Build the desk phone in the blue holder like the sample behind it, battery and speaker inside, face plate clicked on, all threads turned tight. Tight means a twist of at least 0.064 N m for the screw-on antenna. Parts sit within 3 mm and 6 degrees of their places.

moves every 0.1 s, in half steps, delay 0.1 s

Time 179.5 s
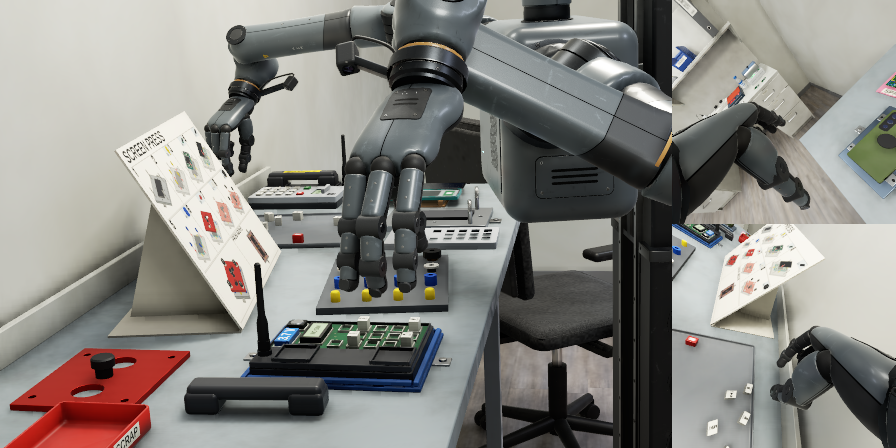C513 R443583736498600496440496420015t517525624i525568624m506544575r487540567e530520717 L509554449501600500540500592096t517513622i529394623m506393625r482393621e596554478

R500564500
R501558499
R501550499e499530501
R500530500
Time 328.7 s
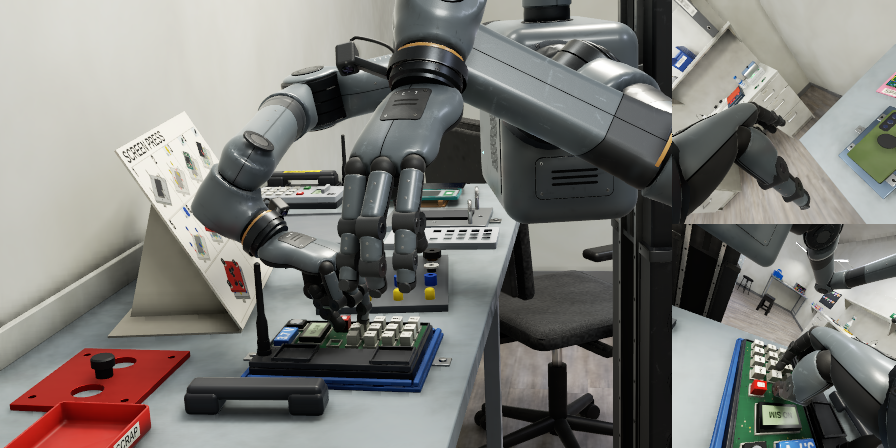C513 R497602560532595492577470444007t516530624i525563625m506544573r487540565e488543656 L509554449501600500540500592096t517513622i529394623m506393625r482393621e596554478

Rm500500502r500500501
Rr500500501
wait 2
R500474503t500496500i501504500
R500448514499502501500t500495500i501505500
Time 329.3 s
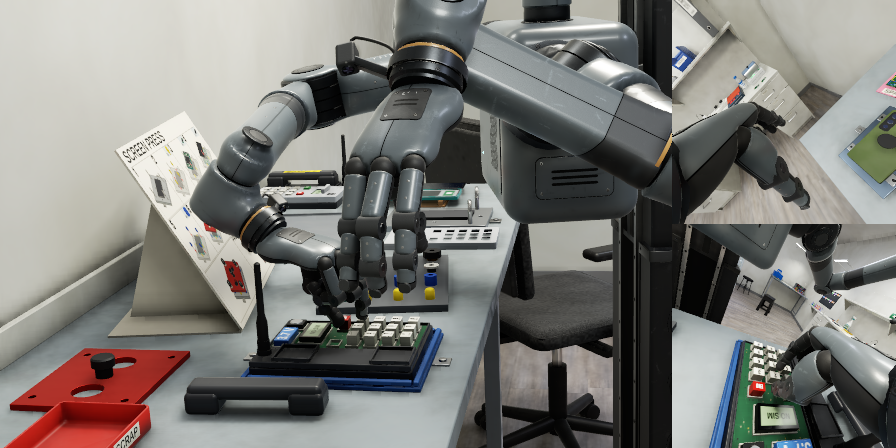C513 R497601561532595492577470444007t517530624i525563625m506544575r487540566e488543656 L509554449501600500540500592096t517513622i529394623m506393625r482393621e596554478

R498434548500504503500e502456558
R495438585501508504500e512450593
R494460609501510504500e525462612
R493482625501512504500e541470618
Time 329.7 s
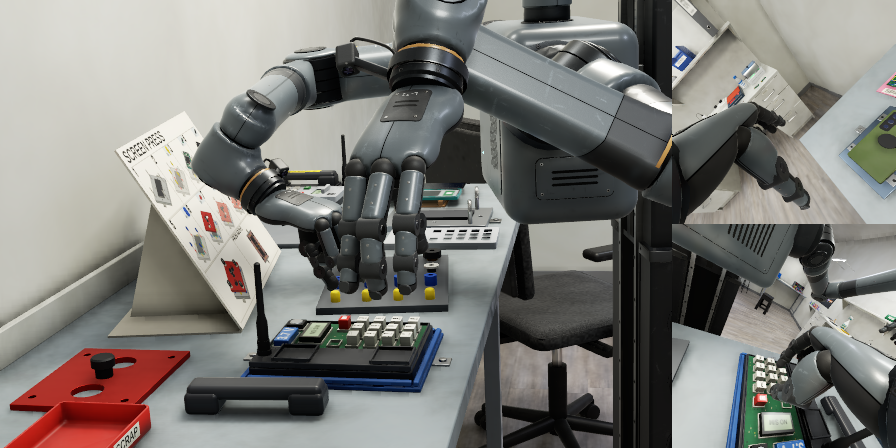C513 R496589570529595491576471441014t517525624i525568625m506544575r487540566e489535668 L509554449501600500540500592096t517513622i529394623m506393625r482393621e596554478

R494496629503512506500e552474616
R495500630503512506500e563476610
R495502630504512504500e572482601
R494500629504512504500e580480593
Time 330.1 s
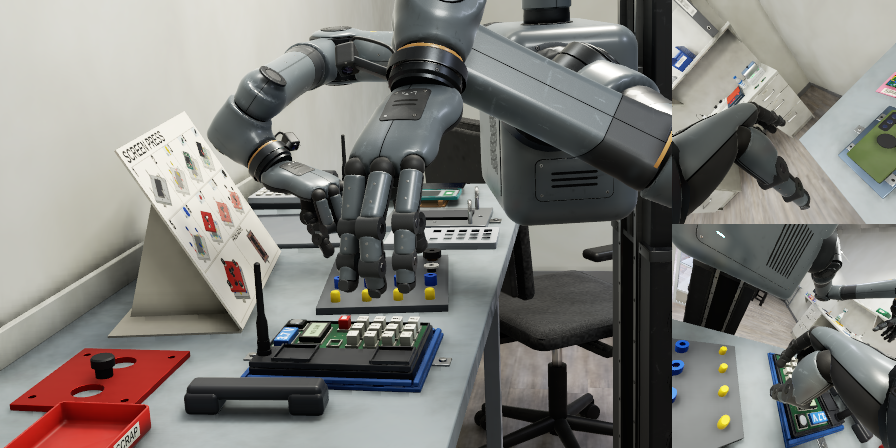C513 R494587597524597490571476434015t517525624i525568625m506544575r487540566e500529693 L509554449501600500540500592096t517513622i529394623m506393625r482393621e596555478

R495500630503510506500e586472581
R495502630503510506500e587474569
R495500630504512504500e592474560
R497500629504512504500e591472547
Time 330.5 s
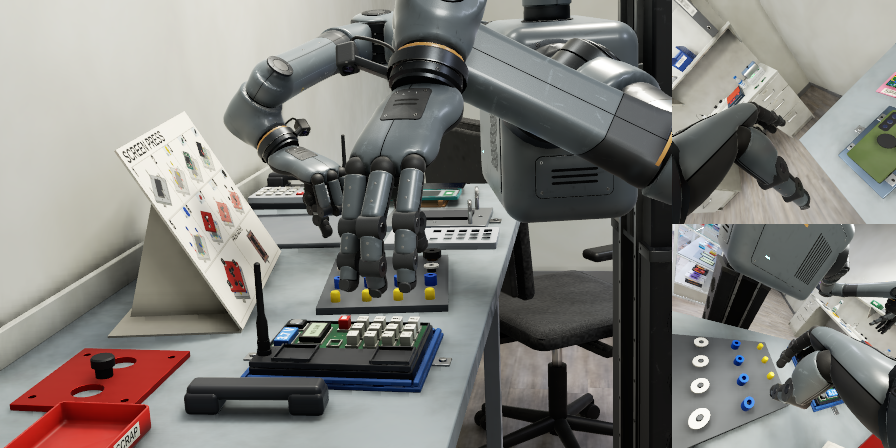C513 R493587624518598489566480428015t517525624i525568625m506544575r487540566e518523711 L509553449501600500540500592096t517513622i529394623m506393625r482393621e596554478

R498502630504512504500e589472537
R498500630504512504500e582476528
R498500630504512504500e578476521
R498500630504512504500
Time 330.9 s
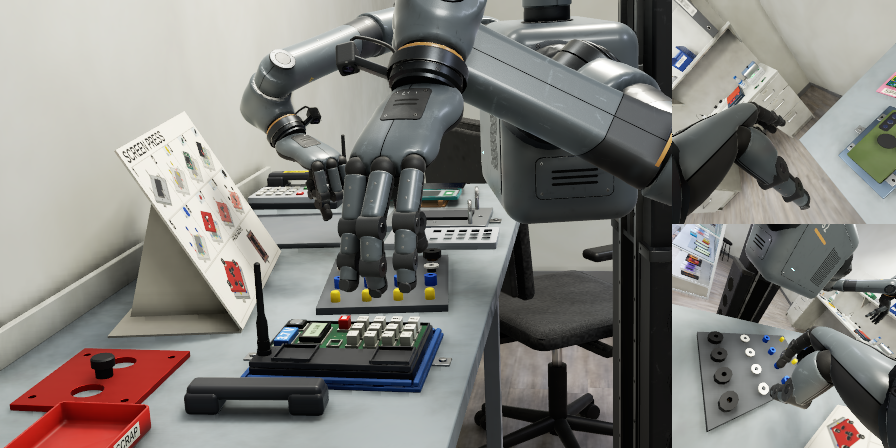C513 R492587652514599490559484421015t517525624i525568625m506544575r487540566e537518720 L509554449501600500540500592096t517513622i529394623m506393625r482393621e596554478

R498502630504512504500
R498502630504512504500
R501500630504510504500
R501500630506510506500
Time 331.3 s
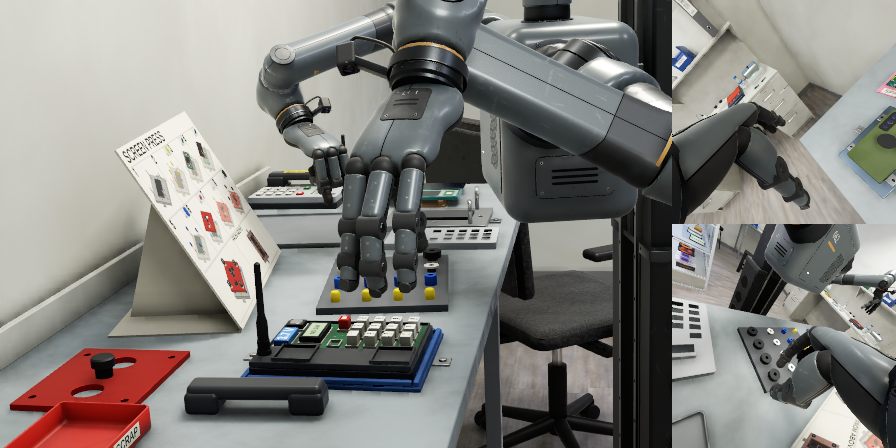C513 R492587679509599491552488416015t517525624i525568625m506544575r487540566e551513722 L509554449501600500540500592096t517513622i529394623m506393625r482393621e596554478

R502502629506512506500
R501504627504512504500
R502512615506510503500
R502524600506510503500
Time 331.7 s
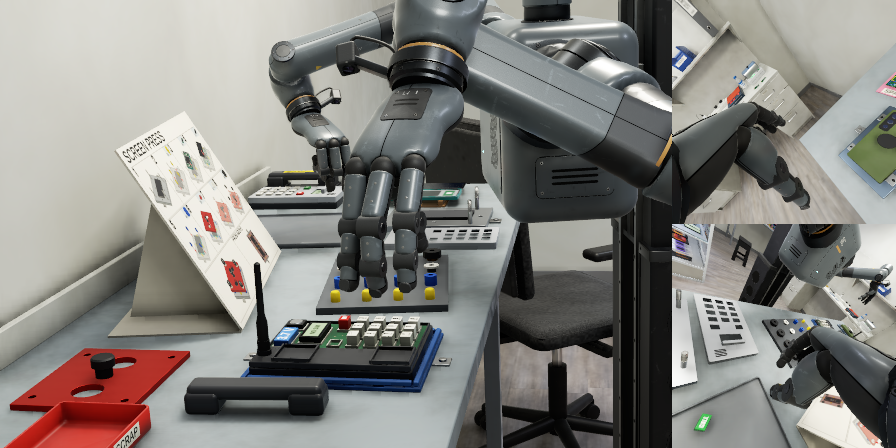C513 R492587707504600493545492411015t517525624i525568625m506544575r487540566e556512722 L509554449501600500540500592096t517513622i529394623m506393625r482393621e596554478

R501538574
R500546545503504503500
R500548523
R500544508
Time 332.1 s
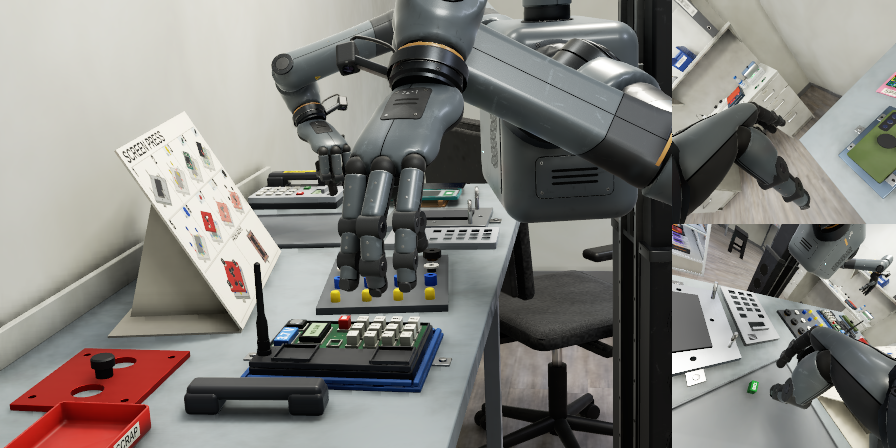C513 R492594723502600495540495409015t517525624i525568625m506544575r487540566e554514722 L509554449501600500540500592096t517513622i529394623m506393625r482393621e596554478

R499528501
hold
hold
hold
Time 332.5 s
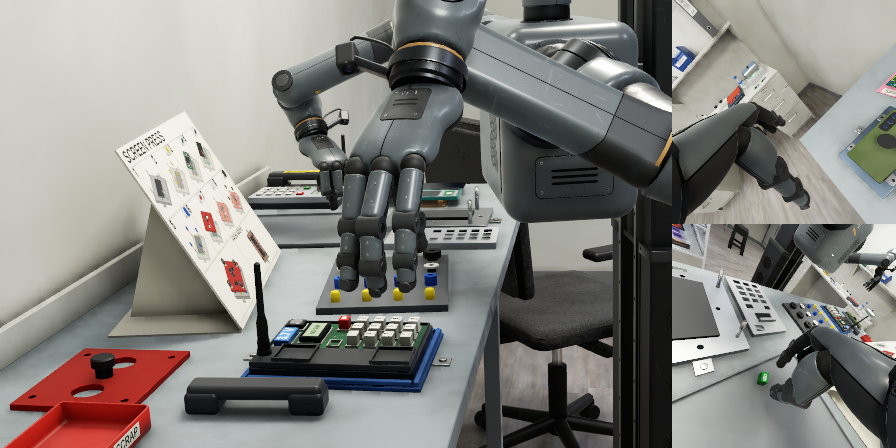C513 R492600725502600496540495409015t517525624i525568625m506544575r487540566e552516723 L509554449501600500540500592096t517513622i529394623m506393625r482393621e596554478

hold
hold
R507514501
R516526501
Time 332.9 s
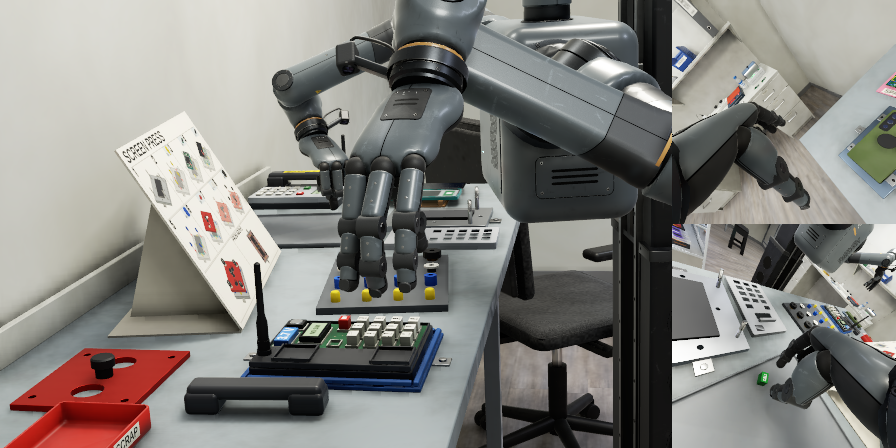C513 R492600725502600496540496409015t517525624i525568625m506544575r487540566e552516723 L509554449501600500540500592096t517513622i529394623m506393625r482393621e596554478

R516530501
R511526503
R504524501
R500520500
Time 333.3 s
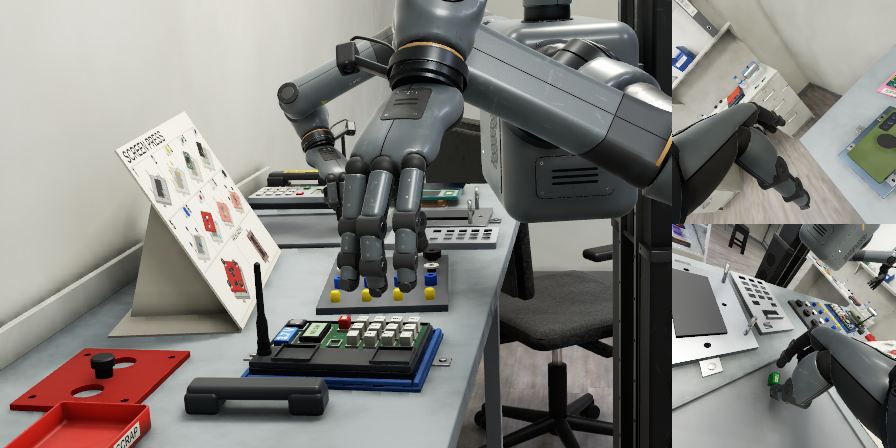C513 R495607725502600496540496409015t517525624i525568625m506544575r487540566e552517723 L509554449501600500540500592096t517513622i529394623m506393625r482393621e596554478

R500512500
hold
hold
Rt500505500i500495500
Rt500507500i499493500
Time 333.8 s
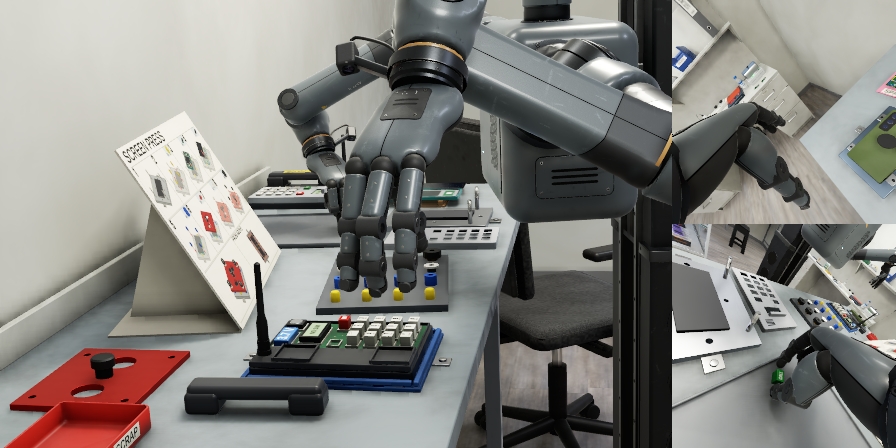C513 R495609725502600496540496409015t517525624i525568625m506544575r487540566e551518723 L509554449501600500540500592096t517513622i529394623m506393625r482393621e596554478

Rt500507500i499493500
Rt500506499i499493499
Rt500501499i500496499
Rt501505498i500494498m500500499r500500499
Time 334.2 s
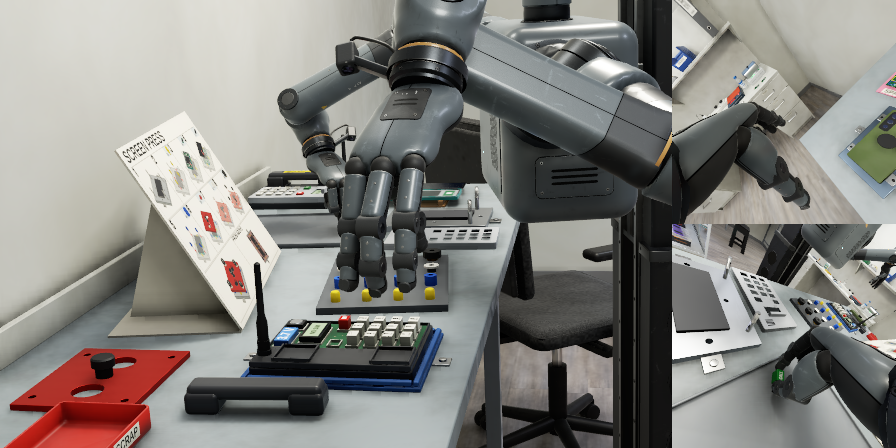C513 R495609725502600496540496409005t517531624i525561626m506544575r487540566e551518723 L509554449501600500540500592096t517513622i529394623m506393625r482393621e596554478

Rt501505499m500500497r500500497
Ri500496499
Rm500500497r500500497
hold
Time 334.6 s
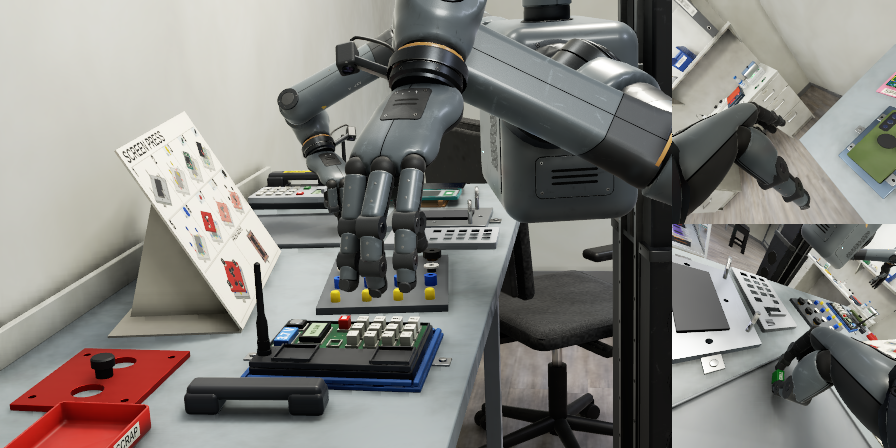C513 R495609725502600496540496409005t517531624i525560625m506544572r487540564e551518723 L509554449501600500540500592096t517513622i529394623m506393625r482393621e596554478

Rm500500497r500501498
R500496500
R500480500
R500458500
